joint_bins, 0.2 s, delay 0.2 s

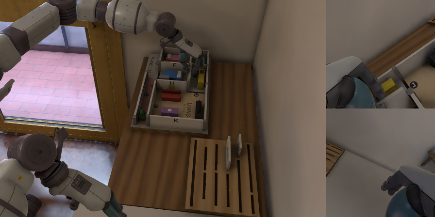R joints 124 43 -76 127 62 -98 81, 651 -74 250, 0 -1 -100, 100 -5 0, 119, tips 21 -14 152, 30 130 154, 6 130 155. L joints 141 91 -116 82 89 -44 1, 661 799 80, 2 1 -100, -98 -18 -2, 3, tips 21 -46 153, 30 -69 154, 6 -69 154. Torso joints 357. Base. Camera 947 -425 1042, -23 68 -70, 95 33 0

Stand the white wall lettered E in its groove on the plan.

128 128 128 128 128 128 128 255 128 128 128 128 128 128 128 128 128 127 128 128 129 125 130 133 0 128 128 128 128 128 128 128 128 128 128 128 128 128
